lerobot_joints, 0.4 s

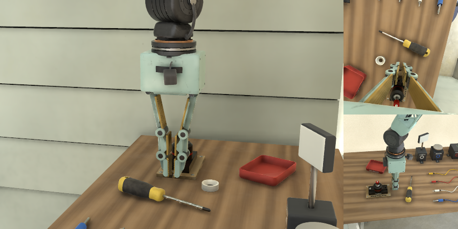R joints 35 44 109 1 28 -35, 635 -426 893, 0 0 -100, 1 100 0, 9. Torso joints 161. Camera -237 -620 1234, 94 21 -25, 22 -98 0
{"j1.pos": 35.2, "j2.pos": 43.7, "j3.pos": 108.6, "j4.pos": 0.6, "j5.pos": 27.7, "j6.pos": -35.2, "grip.pos": 5, "t1.pos": 160.6}

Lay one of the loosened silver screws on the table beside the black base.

{"j1.pos": 35.1, "j2.pos": 44.6, "j3.pos": 108.8, "j4.pos": -0.3, "j5.pos": 26.4, "j6.pos": -34.4, "grip.pos": 8, "t1.pos": 160.7}
